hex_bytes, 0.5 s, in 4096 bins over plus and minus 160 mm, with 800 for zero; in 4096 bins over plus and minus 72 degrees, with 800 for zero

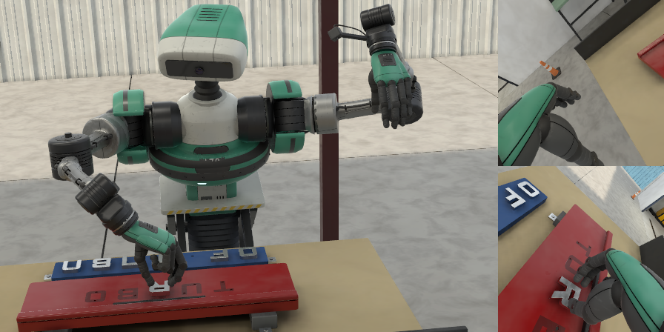R -202 729 1450, 2 100 -3, 100 -2 9, 25, tips 16 26 124, 24 67 125, 6 67 125, -10 40 62, -21 40 56. L 274 480 1709, 0 100 0, -11 0 99, 96, tips 15 12 123, 21 -106 124, 4 -106 125, -13 -107 122, -28 -104 102. Base. Camera 811, -1 32 95, 100 4 0

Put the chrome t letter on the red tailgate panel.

A737E573681A804A5D6527FE74A8027FD8AC8018018B87FE80280981A7FD7FB8138008008008008008000008008008008008008008008008008008008008008008008007FF800
